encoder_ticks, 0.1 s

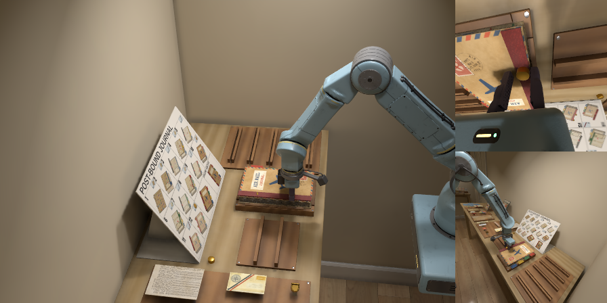R joints 8 41 3 109 -12 35 -15, 545 -50 64, 0 0 -100, -6 100 0, 31. Torso joints 584. Base. Camera 455 1249 1240, 17 -78 -61, -98 -17 -5
2138,2513,2079,3293,1909,2441,1872,31,584,0,0,2048

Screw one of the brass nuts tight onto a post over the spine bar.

2208,2512,2166,3308,1803,2437,1634,31,584,0,0,2048
